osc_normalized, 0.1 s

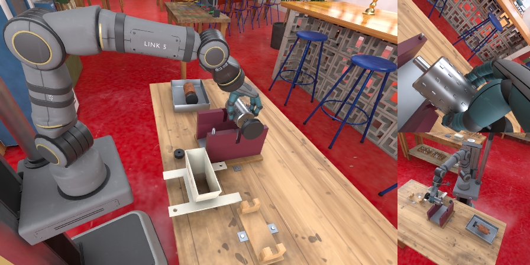R 502 -162 187, 0 0 -100, 97 -25 0, 44, tips 13 11 105, 18 67 105, 3 68 105. Camera 154 -511 516, 40 65 -64, 87 -49 4

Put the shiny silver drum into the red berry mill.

[0.016, 0.043, -0.036, 0.000, -0.005, -0.001, 0.28, 0.000, 0.000, 0.000, 0.000, 0.000, 0.000, 0.000, 0.000, 0.000]
